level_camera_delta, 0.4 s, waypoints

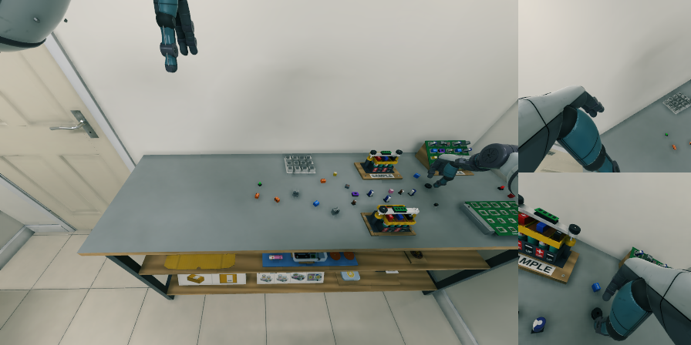R 776 594 568, 0 100 -1, 22 1 98, 21, tips 21 29 153, 23 86 155, 8 55 93. L -168 95 466, 0 100 0, 2 0 -100, 119, tips 21 14 152, 30 -130 154, 6 -130 154. Base. Camera 648, 0 70 72, 100 0 0

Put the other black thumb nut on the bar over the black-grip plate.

R504535501501501499501t500500500i500500500m500500500 L500500500 B500500500
